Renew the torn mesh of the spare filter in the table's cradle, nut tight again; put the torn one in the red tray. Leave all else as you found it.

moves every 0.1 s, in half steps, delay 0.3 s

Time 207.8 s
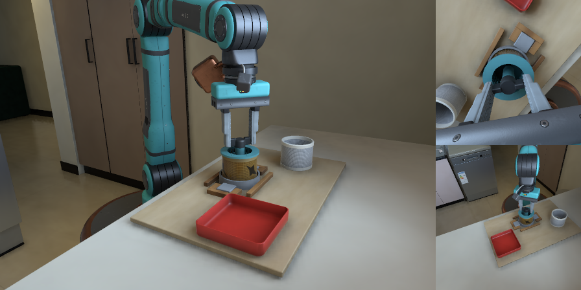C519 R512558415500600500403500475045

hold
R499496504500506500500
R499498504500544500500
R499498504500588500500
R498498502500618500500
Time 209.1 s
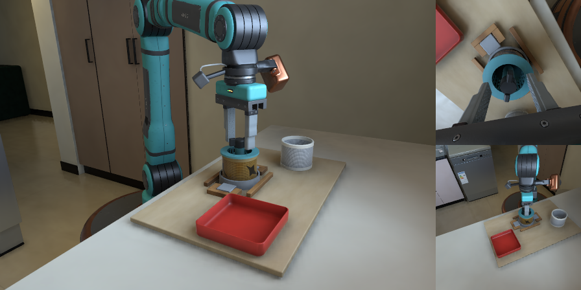C519 R512558415500600500451500587056

R500496504498630500500
R499498504498630500500
R499498503499630498500
R499498503499632498500
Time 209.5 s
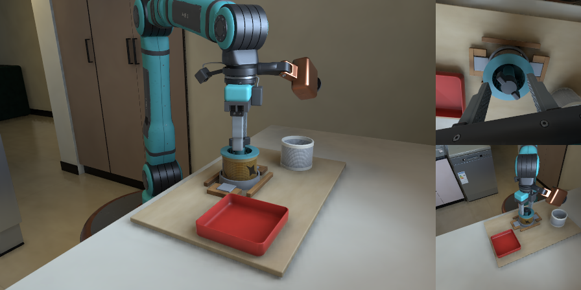C519 R512558415500600500529500596056

R499496501499632499500
R499496502499632502500
R499496502499630502500
R500498502500630502500
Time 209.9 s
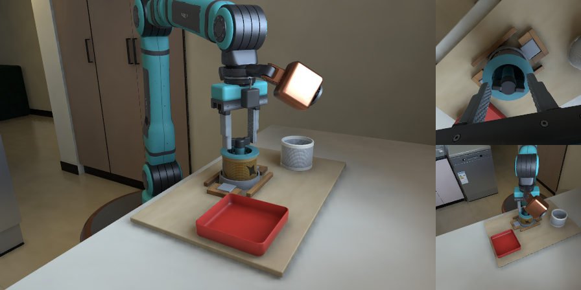C519 R512558415501600500589499546056

R500498504500630500500
R498498502500632500500
R499496503500632500500
R500496503500632500500
